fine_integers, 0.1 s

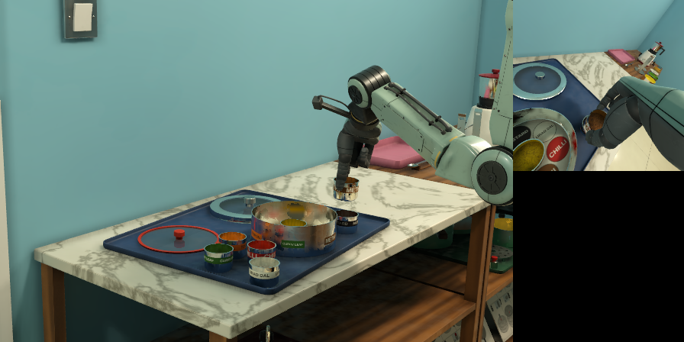R 548 -105 136, 14 9 -99, 52 -86 0, 31, tips 20 21 149, 20 89 150, 8 53 77, -13 50 68. Base. Camera -486 1218 566, 68 -69 -24, -71 -71 3
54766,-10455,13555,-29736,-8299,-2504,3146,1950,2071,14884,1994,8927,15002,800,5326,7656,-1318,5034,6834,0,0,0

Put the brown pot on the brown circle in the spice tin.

53806,-5435,13539,-30298,-6349,-2427,1619,2057,3617,14670,2163,7438,14765,800,5375,7603,-1418,5226,6755,4,0,0
